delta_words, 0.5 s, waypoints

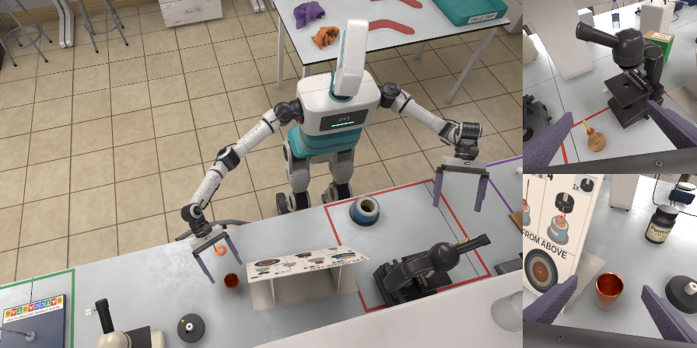R -169 1333 401, 45 61 -65, -82 0 -57, 111. L 650 1131 561, -11 63 -77, -99 0 14, 128. Base. Camera 1449, -2 85 53, 100 3 0

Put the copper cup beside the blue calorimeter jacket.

R right 19 down 35 near 28 tipaway 0 close 27 L right 0 tipaway 0
